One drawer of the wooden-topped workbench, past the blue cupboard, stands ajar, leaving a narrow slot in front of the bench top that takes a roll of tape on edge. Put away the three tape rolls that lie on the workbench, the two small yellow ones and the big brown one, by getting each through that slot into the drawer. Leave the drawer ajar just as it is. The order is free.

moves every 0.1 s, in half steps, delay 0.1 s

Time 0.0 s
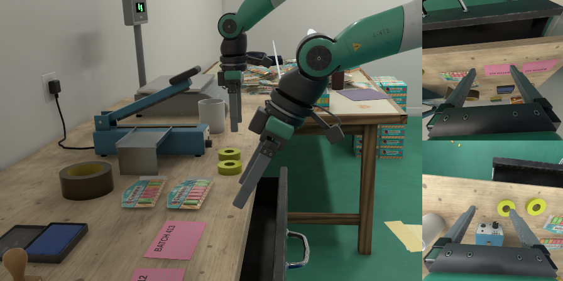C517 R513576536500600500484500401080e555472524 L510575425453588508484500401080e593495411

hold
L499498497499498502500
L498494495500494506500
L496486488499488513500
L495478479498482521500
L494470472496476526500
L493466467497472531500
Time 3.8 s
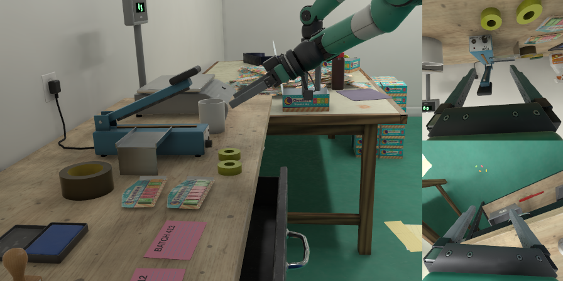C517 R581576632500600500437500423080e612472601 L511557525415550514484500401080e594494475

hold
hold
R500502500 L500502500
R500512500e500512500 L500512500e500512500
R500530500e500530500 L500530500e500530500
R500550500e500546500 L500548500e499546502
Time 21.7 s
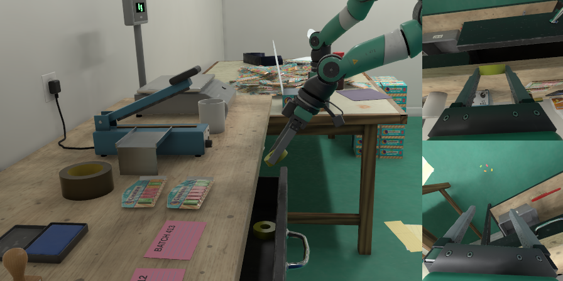C517 R593598651500600500431500427080e621493618 L534593514448585508484500401055e619510497

L487556501499500480500
L473546504498500484500
L468544505497500486500
L466544506497500486500
L468544505499500487500
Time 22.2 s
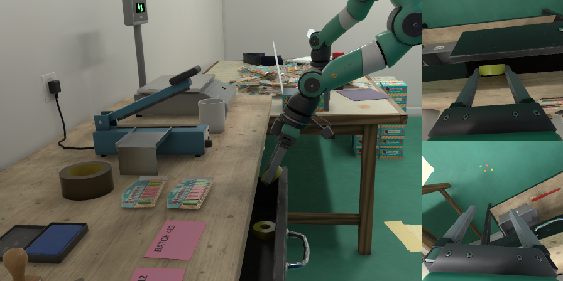C517 R593598651500600500431500427080e621493618 L530604514460591507484500401055e606515500

L474548505
L481550504
L489548502
L493538502499500502500
L496524500
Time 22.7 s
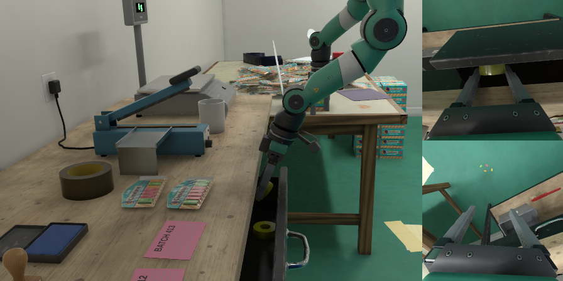C517 R593598651500600500431500427080e621493618 L525615515464593506484500401055e593517503

L500512500
hold
hold
L500500500500500500515
hold
hold
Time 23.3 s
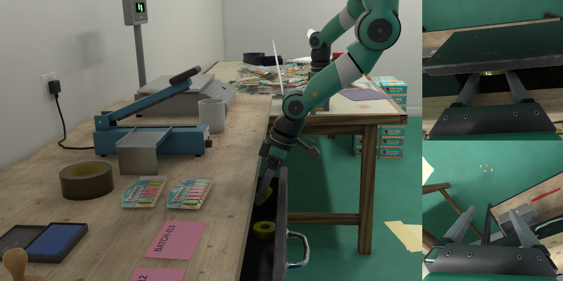C517 R593598651500600500431500427080e621493618 L525617515464593506484500401061e590517503

hold
L502498501
L504490500
L509480499
L514462497501500503500
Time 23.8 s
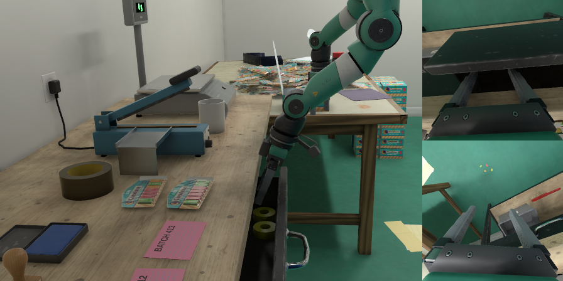C517 R593598651500600500431500427080e621493618 L525616515464593506484500401070e590517503

L519446496
L523430496503500510500
L521418495502500516500
L519412496503500525500
L511410498505500532500
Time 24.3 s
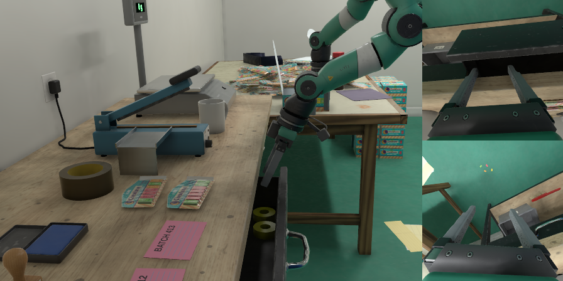C517 R593598651500600500431500427080e621493618 L529603515458590507484500401070e604515501

L509416499506500534500
L506424500505500532500
L504442500503500525500
L500460500504500519500
L500480500502500511500
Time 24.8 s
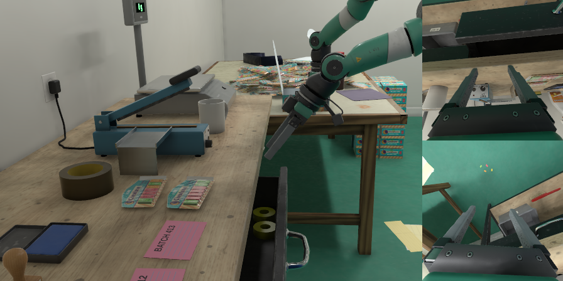C517 R593598651500600500431500427080e621493618 L531587514440579510484500401070e620510496

hold
L500498500
hold
hold
B499504497
B497514489
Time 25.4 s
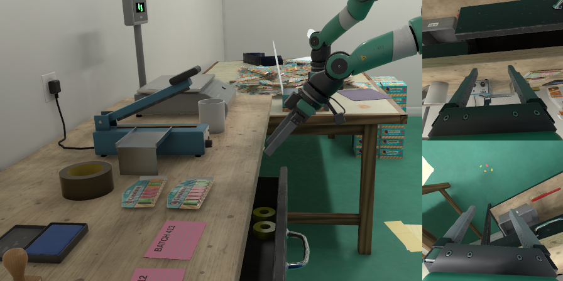C517 R593598651500600500431500427080e621493618 L531585514437577510484500401070e623508495

B494530477
B492545465
B490556456
B489561452
B489561452
